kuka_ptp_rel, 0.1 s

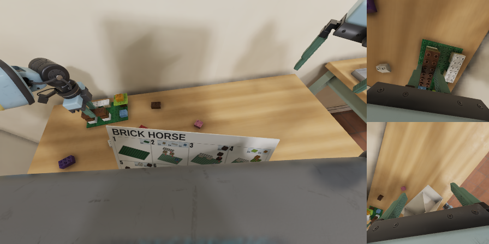R joints 134 68 -79 117 -71 110 -87, 400 -340 352, 0 0 -100, -65 -76 0, 110. L joints 119 57 -112 90 -88 69 -46, 527 382 74, 0 -1 -100, 98 19 -1, 31. Torso joints 402. Base. Head -3 60. Camera 182 -3 549, 50 -3 -87, -5 -100 0

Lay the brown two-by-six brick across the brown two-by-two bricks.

R: PTP_REL {A1 -0.01, A2 -0.07, A3 -0.01, A4 -0.04, A5 -0.01, A6 0.00, A7 0.02}
L: PTP_REL {A1 -0.45, A2 -0.15, A3 -0.05, A4 -0.29, A5 -0.13, A6 -0.42, A7 -0.08}
L: GRIP(0.2)
